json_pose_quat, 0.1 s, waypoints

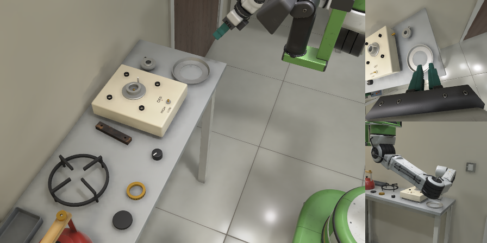R 745 -215 157, 54 17 -82, -9 -96 -26, 16. Base. Camera 402 950 1109, 24 -59 -77, -92 -39 1
{"arm": {"position": [0.745, -0.215, 0.157], "rotation": [0.112, -0.951, 0.079, -0.275], "gripper": 0.016}, "base": [0.000, 0.000, 0.000]}

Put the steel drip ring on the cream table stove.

{"arm": {"position": [0.762, -0.220, 0.144], "rotation": [0.103, -0.935, 0.140, -0.310]}}
